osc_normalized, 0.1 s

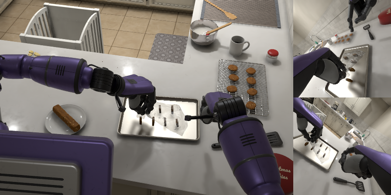R 845 247 171, 4 4 -100, 64 76 5, 0, tips 57 137 166, 51 192 212, 10 70 112, -17 66 103, -38 65 96. L 704 538 82, 11 0 -99, -99 -6 -11, 0, tips 26 -77 214, 37 -98 219, 7 -95 217, -22 -94 213, -48 -98 191. Camera 129 -352 1282, 38 58 -72, 83 -55 0

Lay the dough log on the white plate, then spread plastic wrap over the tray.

[0.000, 0.000, 0.000, 0.000, 0.000, 0.000, 1.00, 0.000, 0.000, 0.000, 0.000, 0.000, 0.000, 0.000, 0.000, 0.000, 0.000, 0.000, 0.000, 0.000, 0.000, 0.000, 0.000, 0.000, 0.000, 0.000, 0.000, 0.000, 0.69, 0.000, 0.074, 0.013, 0.001, -0.051, 0.006, 0.000, -0.041, 0.007, -0.002, -0.033, 0.002, -0.012, -0.045, -0.004]
